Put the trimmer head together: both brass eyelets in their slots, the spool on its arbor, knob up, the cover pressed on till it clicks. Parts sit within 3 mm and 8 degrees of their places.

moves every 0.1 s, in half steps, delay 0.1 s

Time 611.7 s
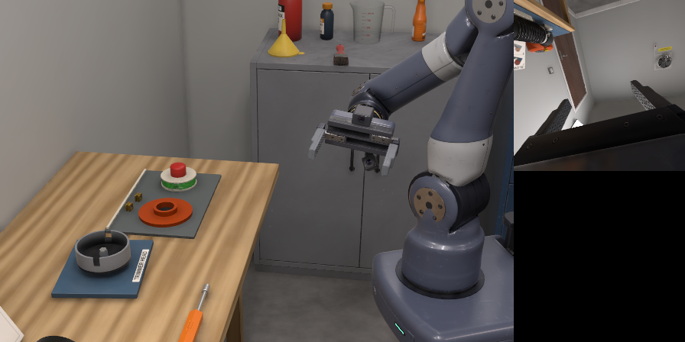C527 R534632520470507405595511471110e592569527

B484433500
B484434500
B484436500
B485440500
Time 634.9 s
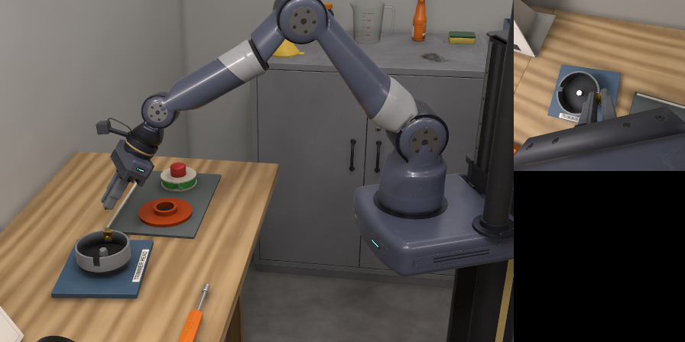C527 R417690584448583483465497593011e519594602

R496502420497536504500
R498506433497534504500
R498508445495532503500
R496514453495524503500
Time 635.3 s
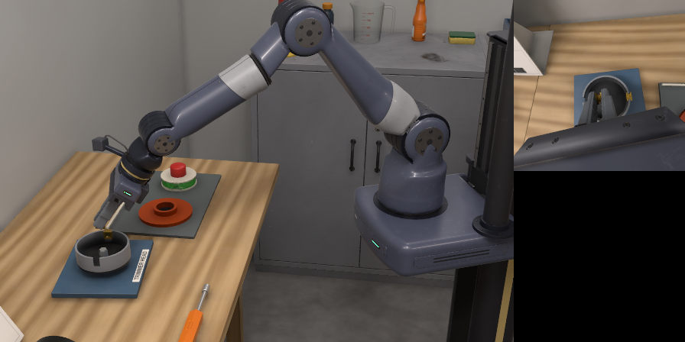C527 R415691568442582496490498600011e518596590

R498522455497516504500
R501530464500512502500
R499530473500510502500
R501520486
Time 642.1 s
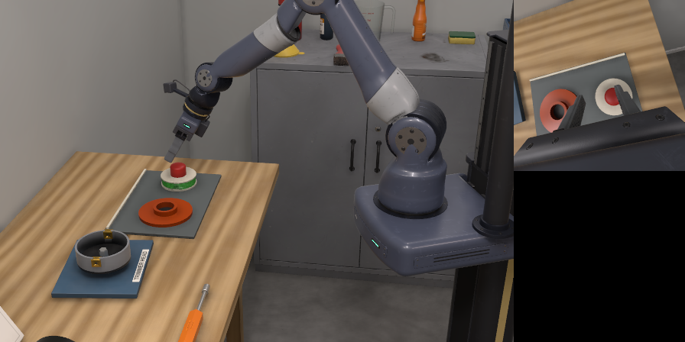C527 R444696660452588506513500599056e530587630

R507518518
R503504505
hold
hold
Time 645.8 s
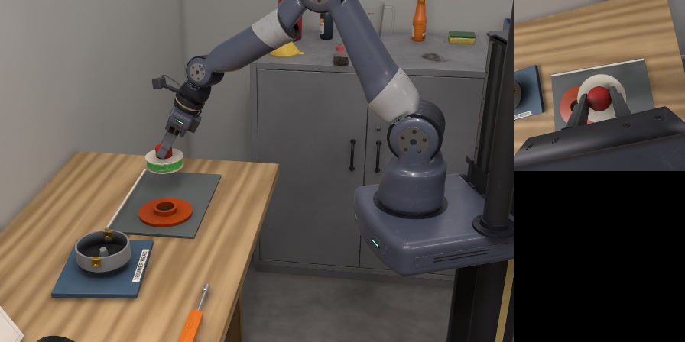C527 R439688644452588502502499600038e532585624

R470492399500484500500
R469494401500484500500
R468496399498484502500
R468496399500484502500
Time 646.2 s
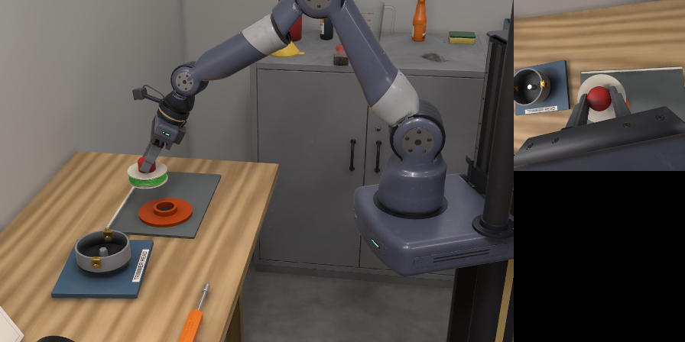C527 R432686622452588496490499600038e529585616

R470498397500484500500
R470500399500484500500
R469502401498486500500
R469502401498486502500
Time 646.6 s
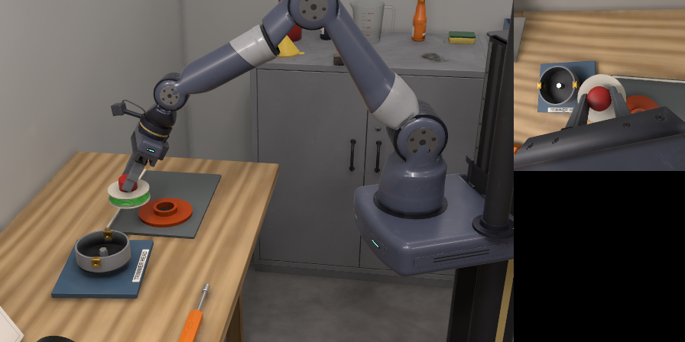C527 R424686599453588491479499598038e524589607

R471504403500484502500
R475508412500486500500
R479512427500488500500
R484516444500492502500
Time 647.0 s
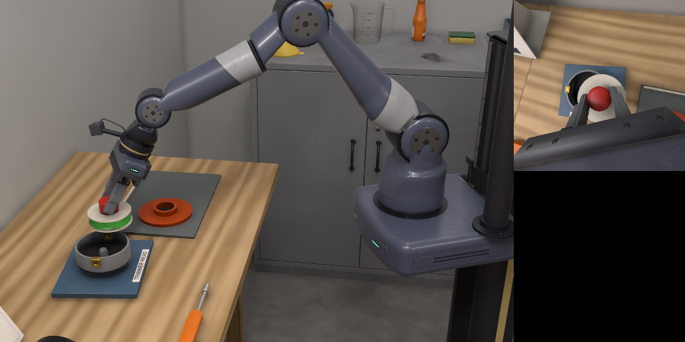C527 R417688579454588486469499595038e519594599

R487522457500494502500
R493518470
R498508487
hold
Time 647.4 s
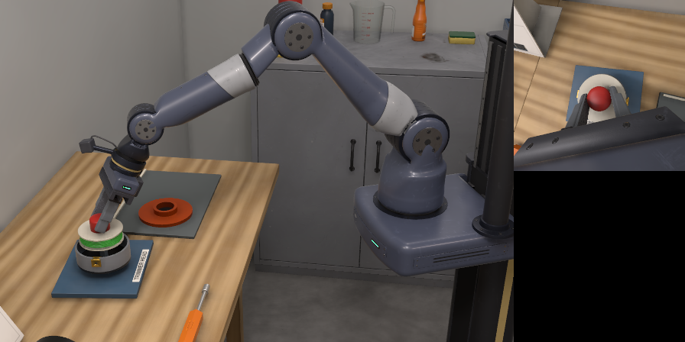C527 R415693570454588484465499594038e515599594

hold
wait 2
R501496504
hold
hold
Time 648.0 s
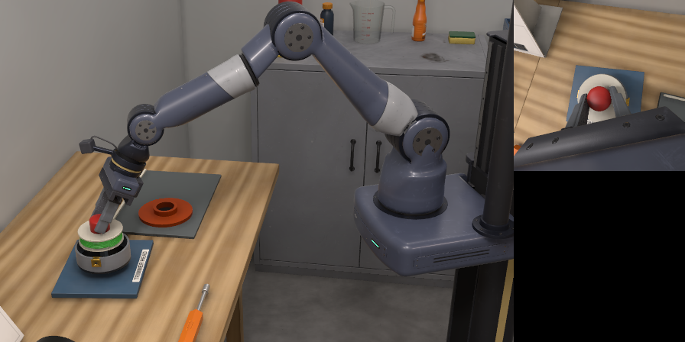C527 R415693571454587484465499594038e515599594

R502498502
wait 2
R502512498498500498500
R505524497
R503528496
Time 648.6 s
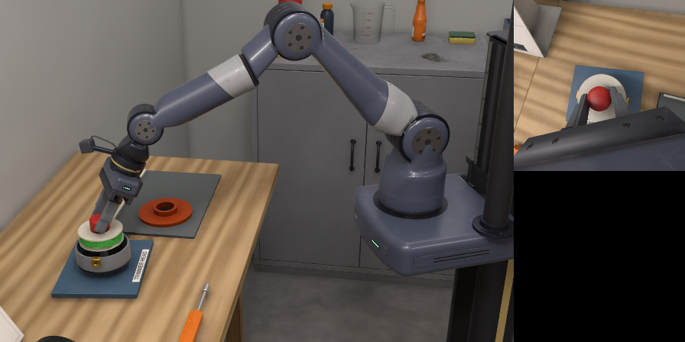C527 R415695571455588484465500594038e513601594

R504524499
R504518501
R502512502
hold
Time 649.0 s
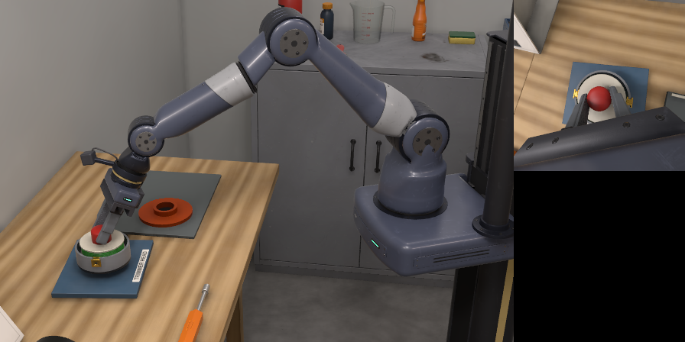C527 R415699570455588483465500594038e512602593

hold
R502508502500514498500
R502508502500530498500
R502508502500534500500
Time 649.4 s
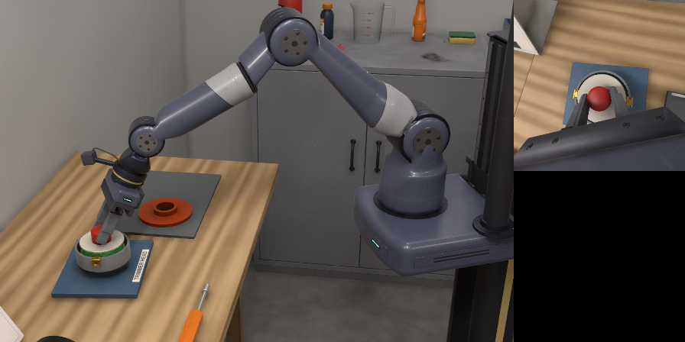C527 R415699570454588485469500595038e512602593

R502510502500532500500
R502508502500522498500
hold
hold
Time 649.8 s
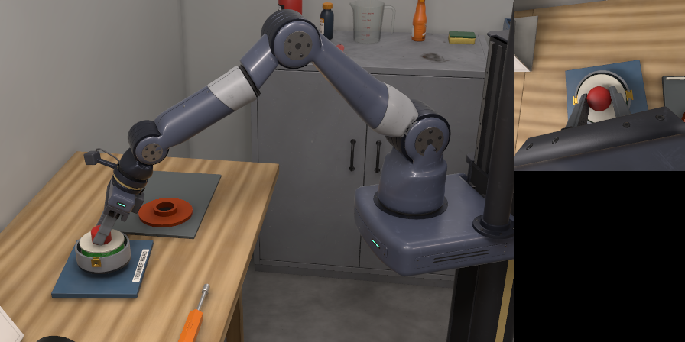C527 R415699571451587497491498600038e513602590

R502508502498514500500
R502510502498530500500
R502510500500536498500
R502510500500532498500
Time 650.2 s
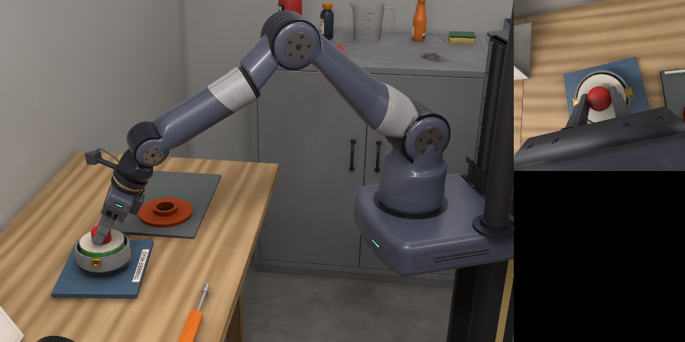C527 R415699571451587502502499600038e513603588

R502508500498520500500
hold
hold
hold
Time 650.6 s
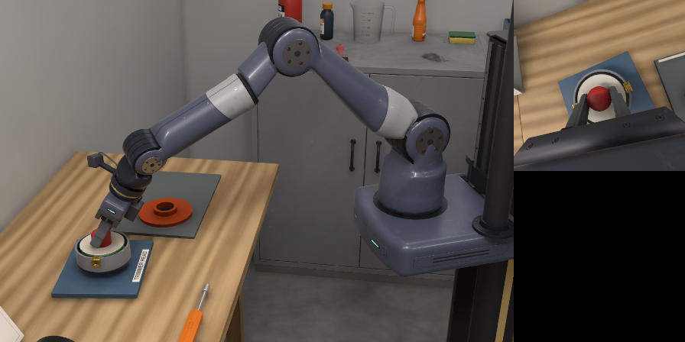C527 R415701571452587510518498598038e512605586

R502502500
R502508500
R502510498
R502508498
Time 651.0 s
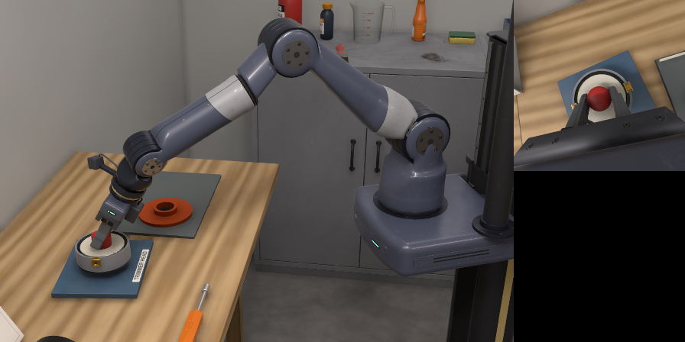C527 R415702571452587510518498598038e512605586

R502506498
R502504498498500498518
hold
R502502500
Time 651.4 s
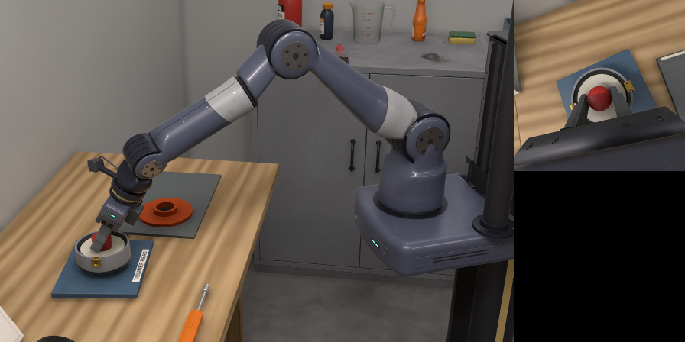C527 R415703571453588510518499598045e511606586

hold
hold
hold
R502472502
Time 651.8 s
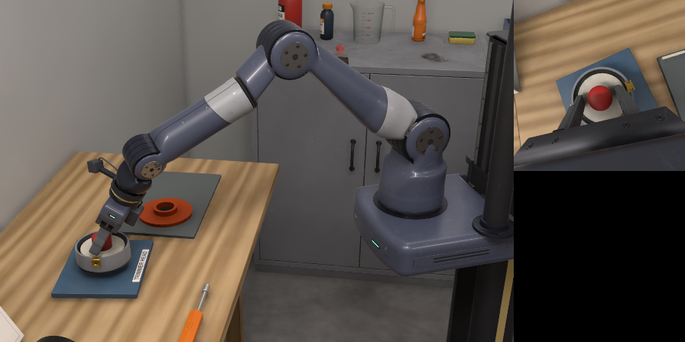C527 R415703571453588510518499598056e511606586

R505448507500498502518
R515442529500496502500
R527448554500492500500
R535462574500486498500
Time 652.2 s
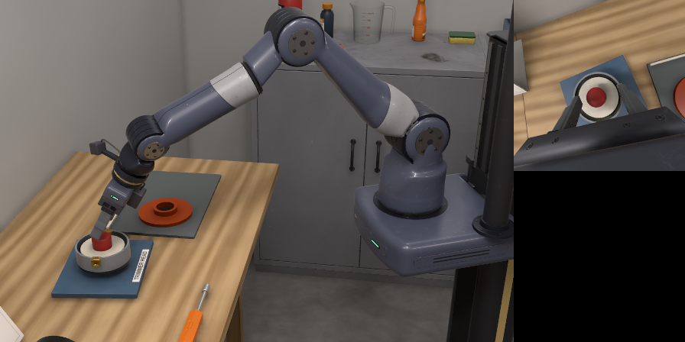C527 R417694575452587509516499599072e515601588

R543476589500482498500
R544486593498482500500
R546492594498484500500
R546498594500484500500
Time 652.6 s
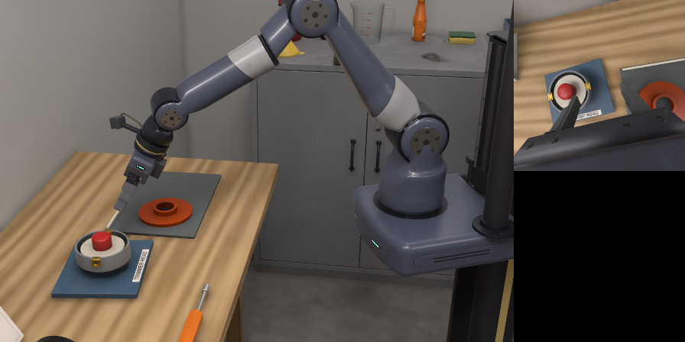C527 R426689594452588501503500600074e523590599

R546502594502484498500
R544506593500484498500
R541512587500486500500
R534526571500488500500
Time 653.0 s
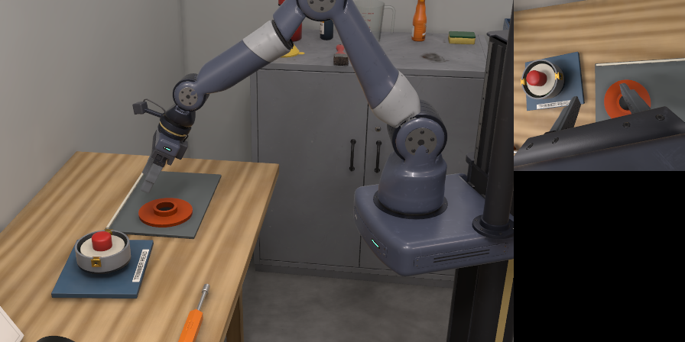C527 R436690614453588495491501600074e529585610

R527538554502492498500
R516550533502496498500
R511556520
R508552514500498500500
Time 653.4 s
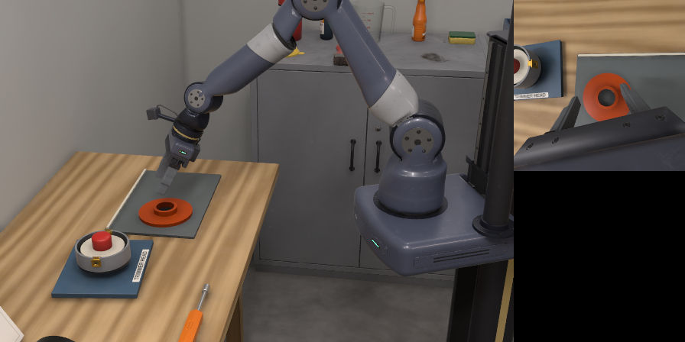C527 R441701624454589493485501599074e526588618

R506544509
R505524505
hold
R502498500
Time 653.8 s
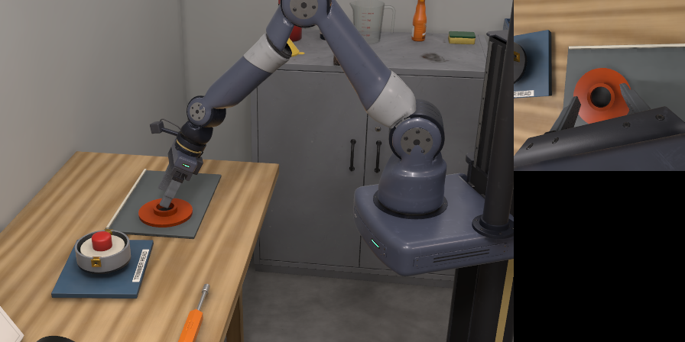C527 R441707625454588492484501599074e523590619

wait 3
R500500498
hold
R502500498
hold
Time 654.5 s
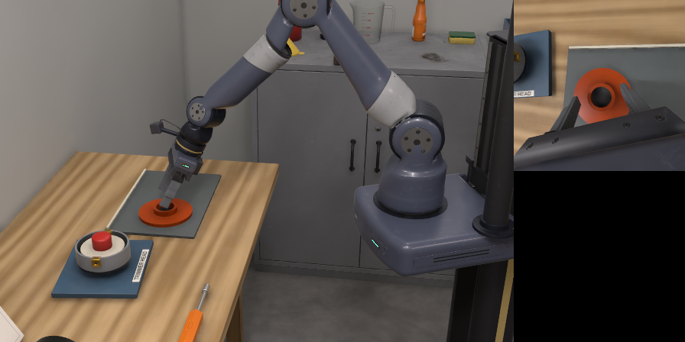C527 R441707625454588492484501599074e523591619

hold
hold
R500510500
R500522500
R500526500
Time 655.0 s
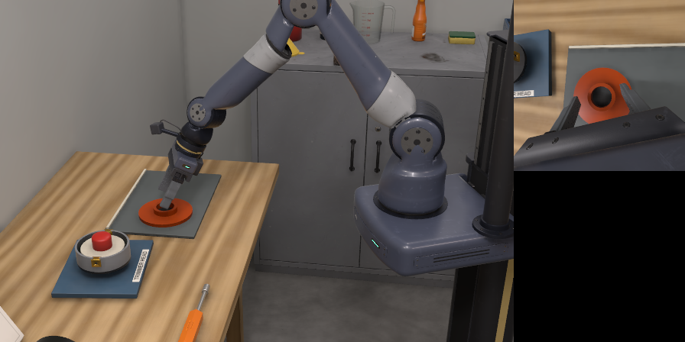C527 R441708625454588492484501599074e522591619

R500522500502500500500
R500518500
R500510500
R502504500
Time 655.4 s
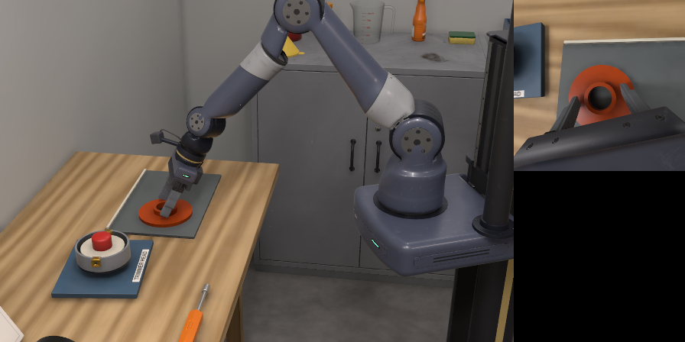C527 R441714625454589493484500599074e519594619

hold
hold
hold
R502498500500500500460
R500498500500500500460
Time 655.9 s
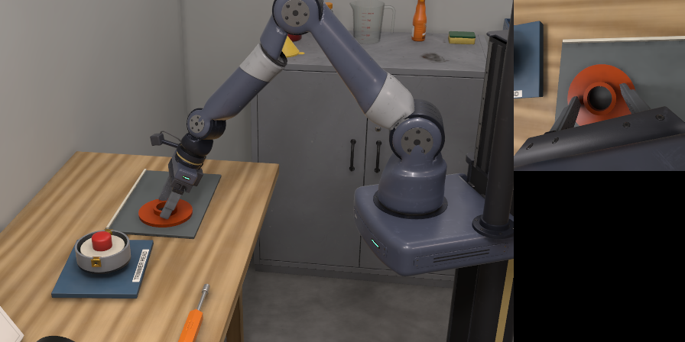C527 R441714625454589493484500599074e519594619

R500500500500500500460
R502500500500500500460
R502500500500500500490
R502500500500500500490
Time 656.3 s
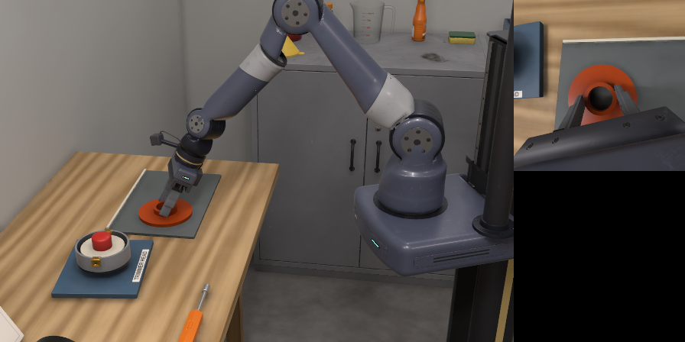C527 R441714625454589493484500599055e519594619

R502484500500500500490
R500458498
R498432489
R492414478
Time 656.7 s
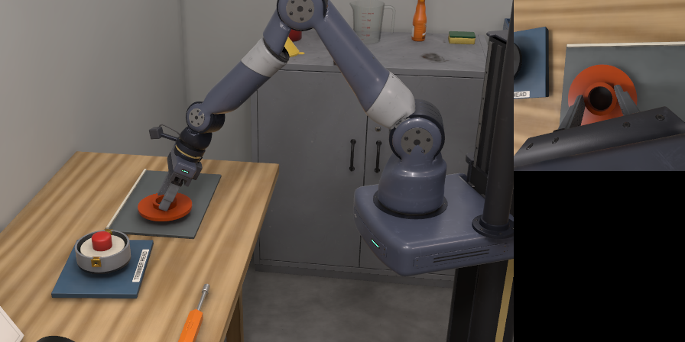C527 R441706624454589493484500599055e523590618

R484408465498498500500
R477412449
R470432432500498500500
R460458416500496502500
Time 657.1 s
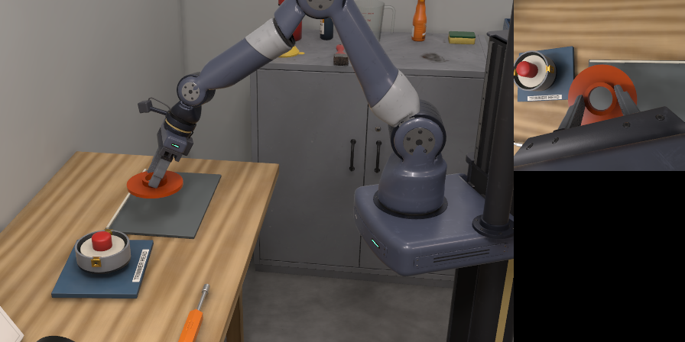C527 R436689615455589492484500599055e529585614

R454480404500496502500
R455492402
R455498400500498500500
R457504403500496500500
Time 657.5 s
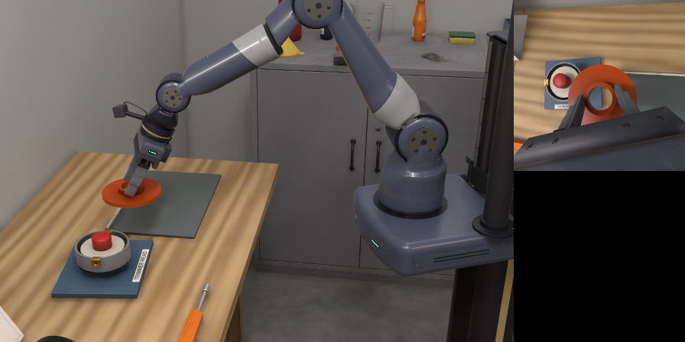C527 R426685595455589492482499598055e526587605

R458508409500496502500
R464512420
R473520438500498502500
R480526456
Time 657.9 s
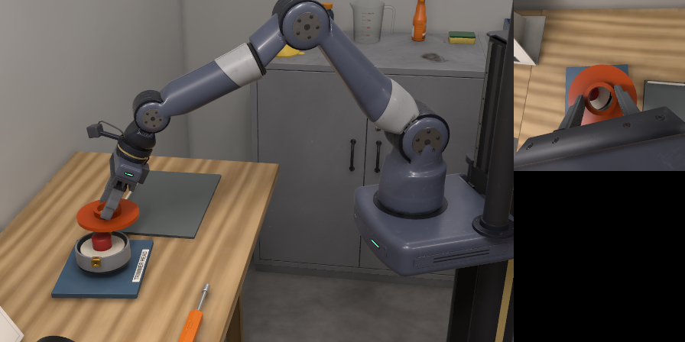C527 R417688576454589492480499598055e519595596

R489522474
hold
R502500500
R502498502
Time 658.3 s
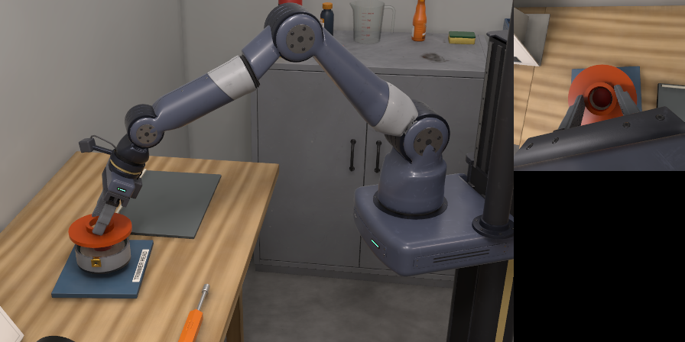C527 R415692571454588492480499598055e515600592

hold
hold
hold
R502496502
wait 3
